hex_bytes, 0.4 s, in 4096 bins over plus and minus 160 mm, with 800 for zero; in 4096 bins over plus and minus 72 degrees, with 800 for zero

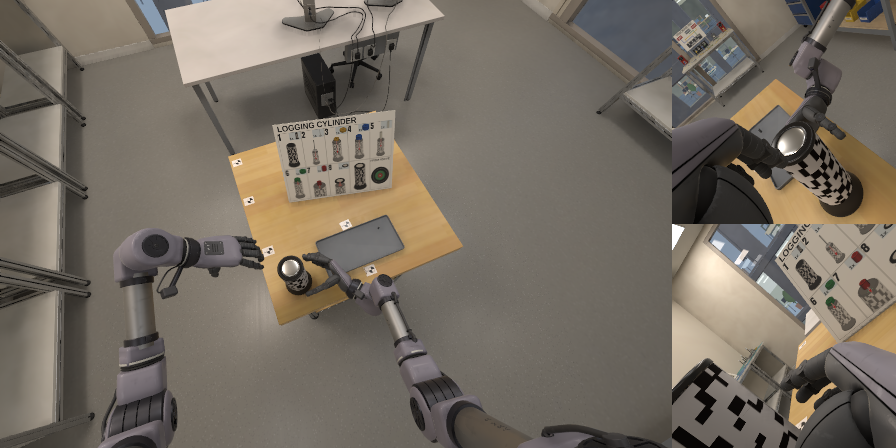R -88 818 192, -99 6 -13, -13 1 99, 96, tips 15 -12 123, 26 105 124, 5 106 126, -16 107 122, -40 102 103. L -258 676 175, 0 100 0, -96 0 -27, 96, tips 15 12 123, 26 -104 125, 5 -107 125, -16 -106 122, -40 -102 103. Base. Head -11 66. Camera 1802, 0 91 41, 100 0 0

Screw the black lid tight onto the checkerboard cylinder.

97C64D41673D7A9805000800800800800800800800800800800800800800800800800800800800800800008800800800800800800800800800800800800800800800800800800800800
